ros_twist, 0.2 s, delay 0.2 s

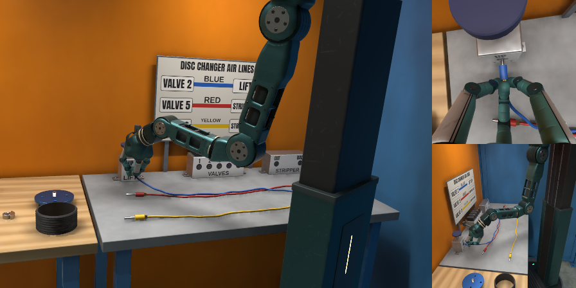R 553 75 897, 40 -15 -90, -83 -49 -28, 7, tips 0 -11 153, 11 6 153, 9 -5 134. Base. Camera -528 928 1356, 63 -74 -24, -74 -66 8

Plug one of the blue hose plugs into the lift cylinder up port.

twist: {linear: {x: 0.023, y: -0.010, z: 0.001}, angular: {x: 0.00, y: 0.00, z: 0.00}}
gripper: {position: 0.000}
thumb: {thumb_x: 0.000, thumb_y: 0.000, thumb_z: 0.000}
index: {index_x: -0.018, index_y: -0.006, index_z: -0.006}
middle: {middle_x: 0.000, middle_y: 0.000, middle_z: 0.000}
cmd_vel: {linear: {x: 0.000, y: 0.000}, angular: {z: 0.00}}
